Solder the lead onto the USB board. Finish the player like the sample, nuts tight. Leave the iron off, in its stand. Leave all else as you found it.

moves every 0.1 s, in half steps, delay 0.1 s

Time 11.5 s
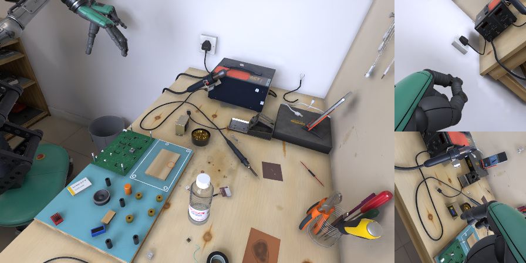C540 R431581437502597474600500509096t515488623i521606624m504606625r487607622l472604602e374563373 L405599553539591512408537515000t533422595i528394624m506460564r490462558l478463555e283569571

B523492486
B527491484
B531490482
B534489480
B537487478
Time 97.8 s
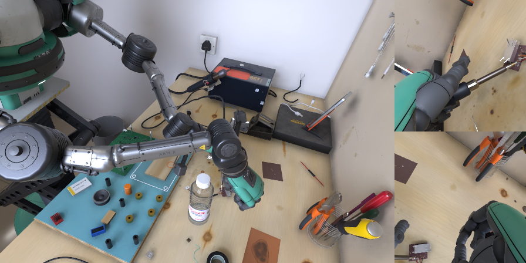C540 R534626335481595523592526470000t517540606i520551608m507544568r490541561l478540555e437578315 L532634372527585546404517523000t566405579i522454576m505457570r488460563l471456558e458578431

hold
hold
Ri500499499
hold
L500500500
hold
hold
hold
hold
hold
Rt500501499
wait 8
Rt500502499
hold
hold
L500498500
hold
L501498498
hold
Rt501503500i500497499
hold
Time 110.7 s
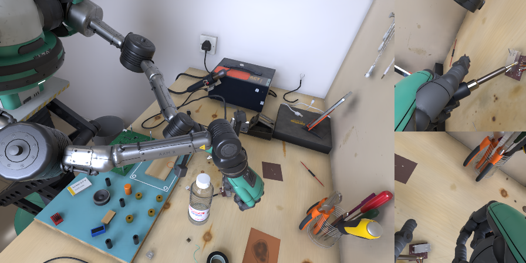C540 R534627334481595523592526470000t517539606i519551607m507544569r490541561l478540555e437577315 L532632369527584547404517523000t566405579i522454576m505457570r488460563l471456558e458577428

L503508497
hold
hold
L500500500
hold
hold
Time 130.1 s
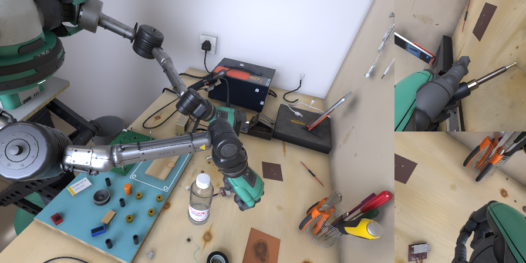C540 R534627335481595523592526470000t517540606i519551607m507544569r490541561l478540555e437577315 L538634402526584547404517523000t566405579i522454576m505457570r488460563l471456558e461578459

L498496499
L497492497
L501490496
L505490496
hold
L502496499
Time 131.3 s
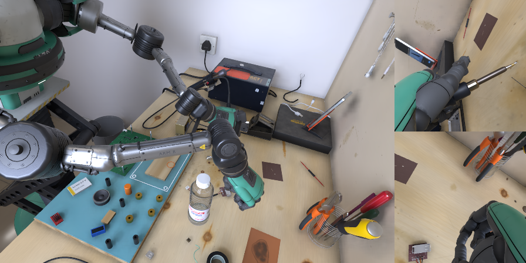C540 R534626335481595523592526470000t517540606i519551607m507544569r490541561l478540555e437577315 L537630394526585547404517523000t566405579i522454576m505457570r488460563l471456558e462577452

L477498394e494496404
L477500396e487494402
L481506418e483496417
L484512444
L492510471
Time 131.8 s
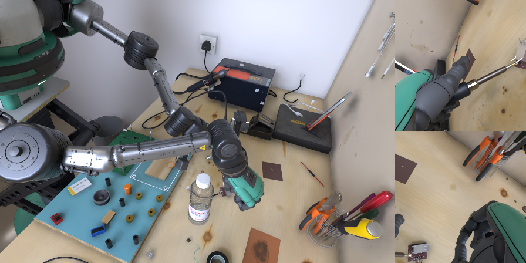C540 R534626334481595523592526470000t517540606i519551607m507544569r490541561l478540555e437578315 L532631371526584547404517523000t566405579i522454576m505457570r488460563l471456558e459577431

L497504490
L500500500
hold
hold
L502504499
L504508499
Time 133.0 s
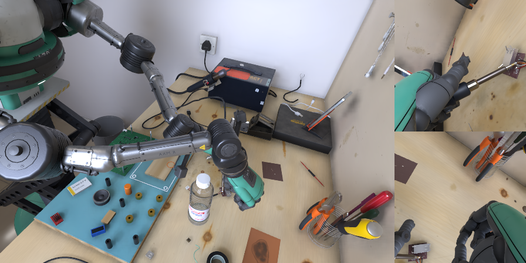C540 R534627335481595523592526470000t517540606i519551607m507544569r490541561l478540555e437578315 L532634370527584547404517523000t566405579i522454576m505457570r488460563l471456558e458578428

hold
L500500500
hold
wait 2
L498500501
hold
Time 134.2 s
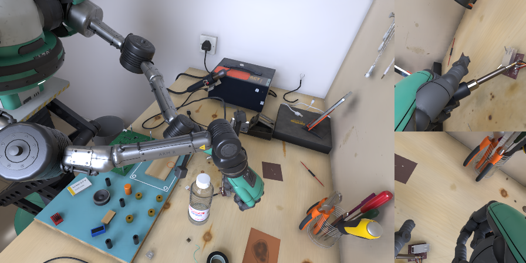C540 R534627334481595523592526470000t517540605i519551607m507544569r490541561l478540555e437578315 L532634370527585546404517523000t566405579i522454576m505457570r488460563l471456558e458578428

hold
hold
hold
hold
hold
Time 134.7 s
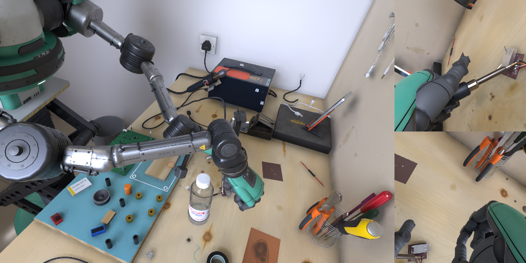C540 R534627335481595523592526470000t517540605i519551607m507544569r490541561l478540555e437578315 L532634370527585546404517523000t566405579i522454576m505457570r488460563l471456558e458578428

hold
hold
hold
hold
hold
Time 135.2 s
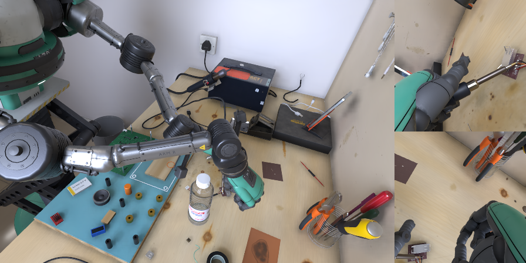C540 R534626335481595523592526470000t517540605i519551607m507544569r490541561l478540555e437578315 L532634370527585546404517523000t566405579i522454576m505457570r488460563l471456558e458578428

Ri501498499
hold
hold
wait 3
L498496501
hold
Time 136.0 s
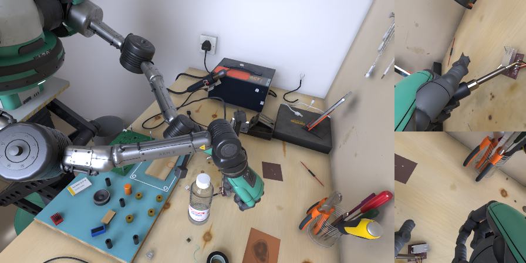C540 R534626335481595523592526470000t517540605i520551607m507544569r490541561l478540555e437578315 L532634370527584546404517523000t566405579i522454576m505457570r488460563l471456558e458578428

L498494501
L496490501
L492486502
L492488502
hold
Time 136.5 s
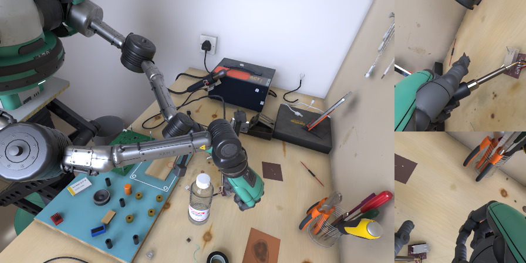C540 R534627334481595523592526470000t517540605i520551607m507544569r490541561l478540555e437578315 L531632370527584546404517523000t566405579i522454576m505457570r488460563l471456558e458578430

hold
hold
L507488509499498496500
L517478518500498492500
L537478527501496481500
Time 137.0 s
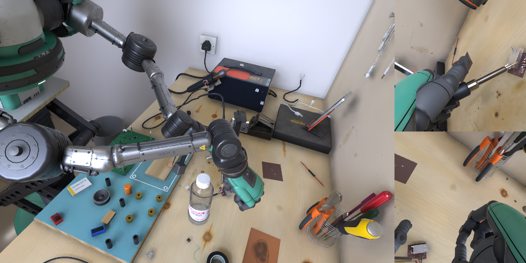C540 R534627334481595523592526470000t517540605i520551607m507544569r490541561l478540555e437578315 L533630372528584547405520522000t566405579i522454576m505457570r488460563l471456558e459577432

L551490534503494472500
L558498536502492468500
L558500536501492466500
L552498531502494468500
L542498526501496475500
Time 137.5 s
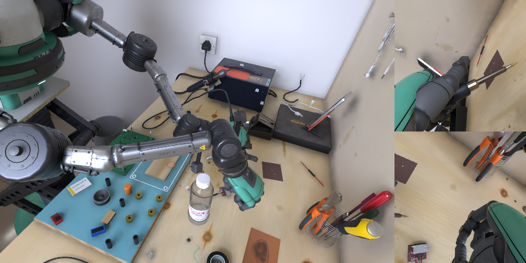C540 R534627334481595523592526470000t517540605i520551607m507544569r490541561l478540555e437578315 L546628380545575550411542518000t566405579i522454576m505457570r488460563l471456558e459578431

L525496514502498485500
L510498506500498494500
hold
hold
L495506483492508500500
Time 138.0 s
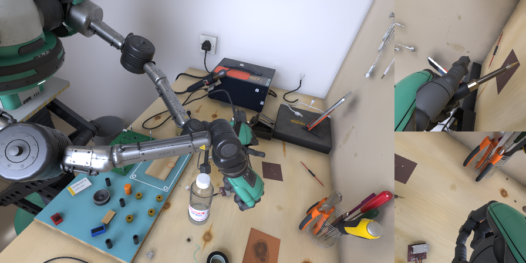C540 R534626334481595523592526470000t517540605i520551607m507544569r490541561l478540555e437578315 L551627382550570551415550516000t566405579i522454576m505457570r488460563l471456558e458578429

L493516467485518500500
L490522455479524500500e503504520
L490522451477526500500
L490522449475526499500
L490524449475526499500
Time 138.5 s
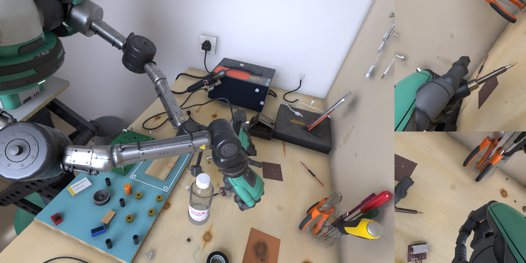C540 R534626335481595523592526470000t517540605i520551607m507544569r490541561l478540555e437577315 L549633370558576528419553524000t566405579i522454576m505457570r488460563l471456558e458580432

L492522455477526500500
L493518460482522501500
L496510476488514501500
Ri500497499
L499498498
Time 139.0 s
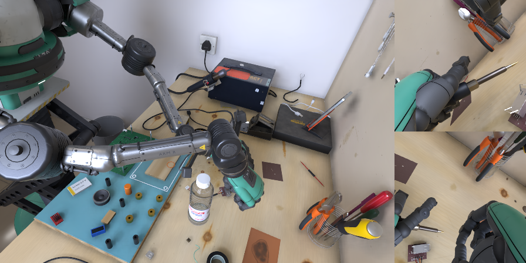C540 R534627335481595523592526470000t517540605i520551607m507544569r490541561l478540555e437577315 L548637362561579508423557529000t566405579i522454576m505457570r488460563l471456558e457582433

Ri500498499
R500494500 L501496504
R501472502 L506484521
R501442504 L509468539
R502412508 L509460554498496501500e522482564
R501396510 L503462557497490503500e519480559
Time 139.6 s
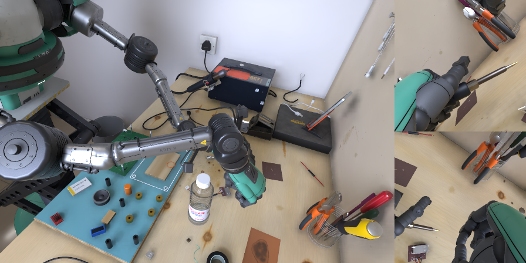C540 R535619335481595523592526470000t517540606i520551607m507544569r490541561l478540555e438574315 L549633367561579508423557528000t566405579i522454576m505457570r488460563l471456558e460580442

R502388508 L498470554493480510500
R500388506 L493476548488472516500
R494394500 L489482543486466518500
R485402490500502500500i500499499 L488484545486464518500
R472422475492510494500 L487486543488466518500
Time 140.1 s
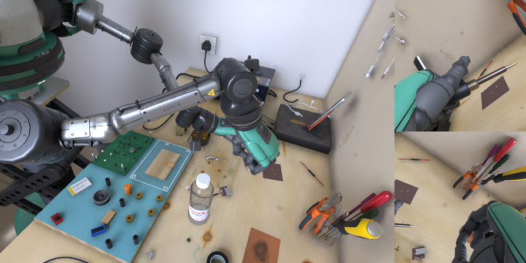C540 R534592336481595523592525469000t517540606i520551607m507544569r490541561l478540555e441564314 L547627380550586512413550506000t566405579i522454576m505457570r488460563l471456558e462578450

R459446464484520488500e470504446 L486484545488466518500
R445470451479526485500 L485484544487466520500
R438480442479528485500 L487484543487464520500
R435486437479528485500 L488486545486464518500
R435486437477528486500 L488486545486466518500e505490509
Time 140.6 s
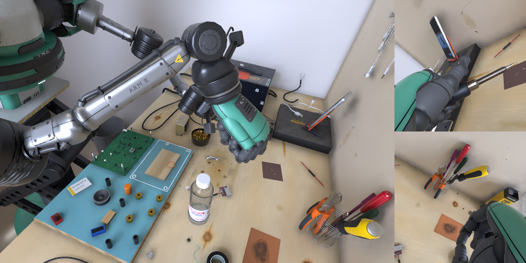C540 R524581326495599513587511452000t517540606i520551607m507544569r490541561l478540555e433566302 L544624390533593514410536477000t566405579i522454576m505457570r488460563l471456558e462578452

R435486437477528486500 L486484547486466518500
R435486437477528486500 L488482547486466518500
R434488435477528486500 L486486545488466518500
R434488435477528486500 L488486545488466518500
R434486435479528485500 L486486547486466518500
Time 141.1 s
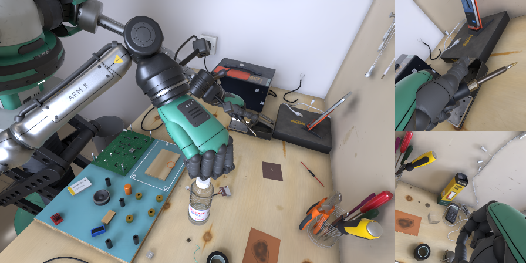C540 R507577307511599491571486431000t517540606i520551607m507544569r490541561l478540555e417569286 L539620403513599508418516444000t566405579i522454576m505457570r488460563l471456558e462576455

R437486439479528485500e446490463 L487486549486464518500
R443488445480526487500 L486486547487466520500
R454492455483522490500 L488484547487466520500
R472496473490514494500 L486486547486466518500
L487486549486466518500
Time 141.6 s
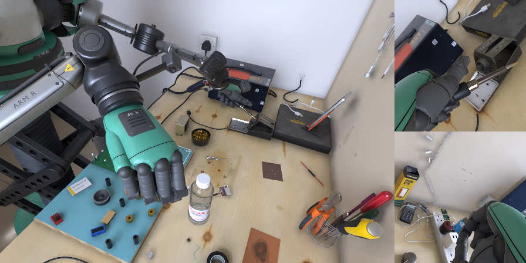C540 R494574292519594472552466421000t517540606i520551607m507544569r490541561l478540555e406568279 L535617414496600497438495421000t566405579i522454576m505457570r488460563l471456558e462575459

L486488547486466518500
R500500500 L486486547486466518500
L486488545488468518500e503490518
L488488541490472515500e503486520
L492490525493482510500e503488512
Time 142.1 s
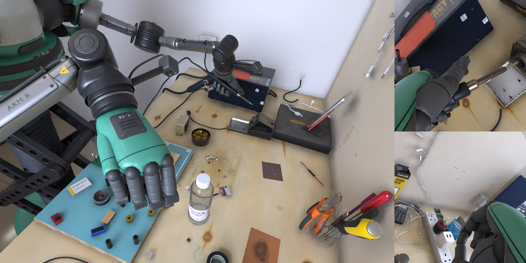C540 R493574292519594471551466421000t517540606i520551607m507544569r490541561l478540555e406568279 L531614426484597482465478409000t566405579i522454576m505457570r488460563l471456558e463574463

L497494511497492505500
hold
L499500498
hold
hold
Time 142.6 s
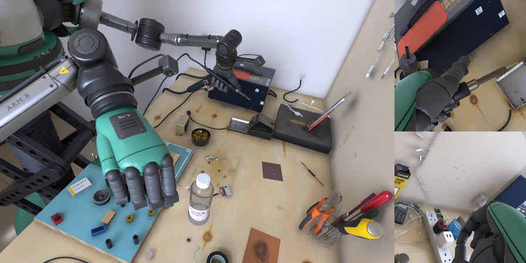C540 R493574292519594471551466421000t517540606i520551607m507544569r490541561l478540555e406568279 L530613428482596479471475408000t566405579i522454576m505457570r488460563l471456558e463573463

hold
B500503495
B501510482
B502520463
B503529447
B504534438
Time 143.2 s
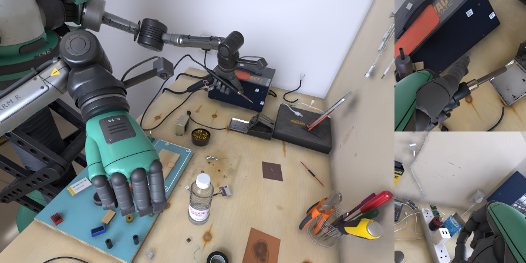C540 R487575288517594470545466418000t517540606i520551607m507544569r490541561l478540555e397568283 L533613421481596481465475410000t566405579i522454576m505457570r488460563l471456558e470573462

B504533438
B504528446
B503520462
B501510481
hold
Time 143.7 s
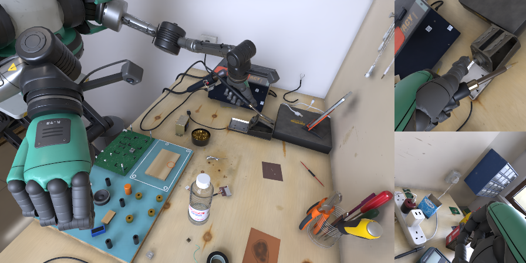C540 R470574283511594467530466411000t517540606i520551607m507544569r490541561l478540555e382568292 L540614406477596484450475417000t566405579i522454576m505457570r488460563l471456558e483573457

hold
hold
hold
hold
hold
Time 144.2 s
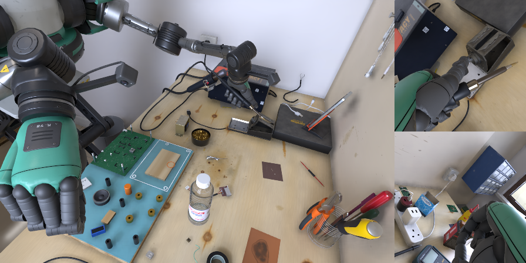C540 R470574283511594468530466411000t517540606i520551607m507544569r490541561l478540555e382568292 L539613405478596485449475417000t566405579i522454576m505457570r488460563l471456558e482573457

hold
hold
R481504476504504505500 L485510521500490500500e503496532
R463510450508510512500 L472522543500478500500e503496562
R444512426509516518500 L461532563500470500500e499500579
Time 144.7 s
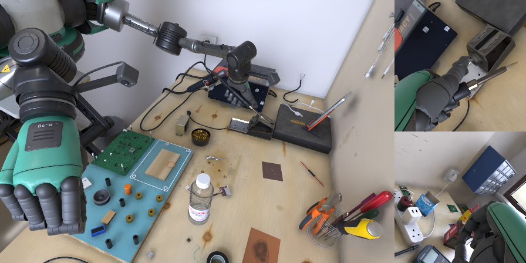C540 R468575280508595469529468410000t517540606i520551607m507544569r490541561l478540555e379567292 L538615408479596484453475415000t566405579i522454576m505457570r488460563l471456558e483573463

R435514416510518522500 L456536566501468502500e495504578
R431516409513518523500 L462540565501468502500e491500573
R431518407513518525500 L472542557501474502500e492492562
R431518407513518523500 L486542545501484502500e494490545
R431520407511518524500 L497540534e493496529
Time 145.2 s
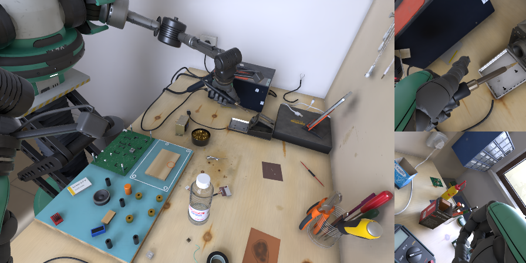C540 R451579258485597479520482404000t517540606i520551607m507544569r490541561l478540555e371563290 L529625423484596479475475406000t566405579i522454576m505457570r488460563l471456558e481572479

R433518407511520524500 L503526518
R433518407511520524500
R431520407513518523500 L500502500500500500500
R433520409511518524500
R441516421510516520500
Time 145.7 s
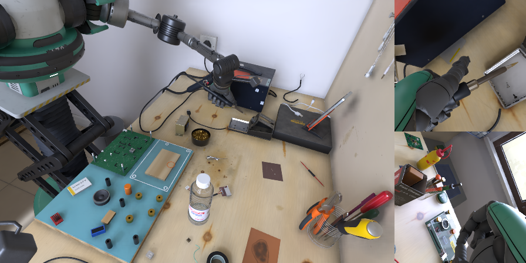C540 R433584235462593494506496400000t517540606i520551607m507544569r490541561l478540555e371561289 L529630426483596478476475406000t566405579i522454576m505457570r488460563l471456558e481572481

R454512440507512517500
R474506466503506510500
R492502488 L499498502
hold
hold
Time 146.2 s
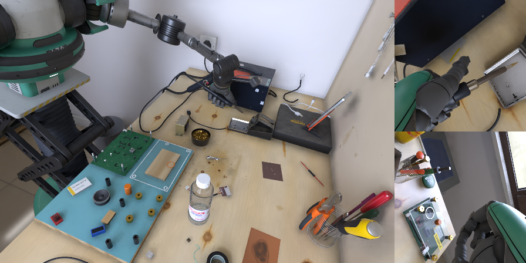C540 R425587224453588501498501400000t517540606i520551607m507544569r490541561l478540555e375561290 L529629426483596479476475406000t566405579i522454576m505457570r488460563l471456558e480572481

hold
hold
R499500498 L499500498
hold
hold
hold
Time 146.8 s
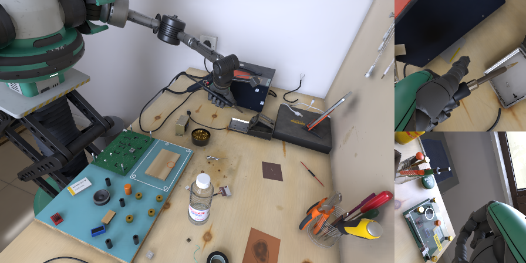C540 R425587224453588501498500400000t517540606i520551607m507544569r490541561l478540555e375561290 L529629426483596479476475406000t566405579i522454576m505457570r488460563l471456558e480572481

L513504494
L526510491
L532514489
L530514490
Ri500498499 L530514490499500498500
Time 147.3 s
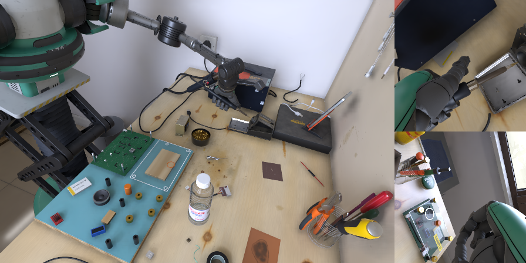C540 R425587224453588501499500400000t517540606i520551607m507544569r490541561l478540555e375561290 L535632424483596479476475406000t566405579i522454576m505457570r488460563l471456558e482573475

L528512490
L517506493
hold
L501500502
hold
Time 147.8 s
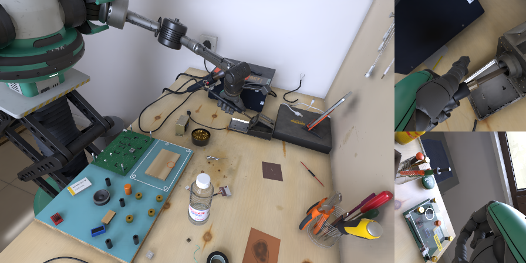C540 R425587224453588501498500400000t517540606i519551607m507544569r490541561l478540555e375561290 L539634423483596478476475406000t566405579i522454576m505457570r488460563l471456558e482573471

hold
L500498500
L502500499
L506500498
L510502497
L509504495
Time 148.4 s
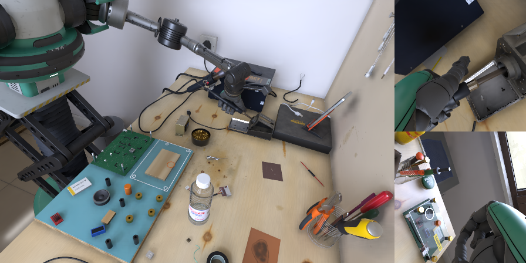C540 R425587224453588501498500400000t517540606i519551607m507544569r490541561l478540555e375561290 L540634422484596478476475406000t566405579i522454576m505457570r488460563l471456558e482573470

L509504495
L510504497
L512504497
L509504495
L509504495
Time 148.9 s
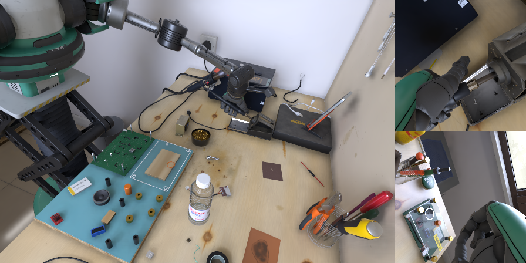C540 R425587224453588501498500400000t517540606i519551607m507544569r490541561l478540555e375561290 L543636421483596478476475406000t566405579i522454576m505457570r488460563l471456558e483573467

L510504497
L512504497
L512502497
L512504497
L510504497
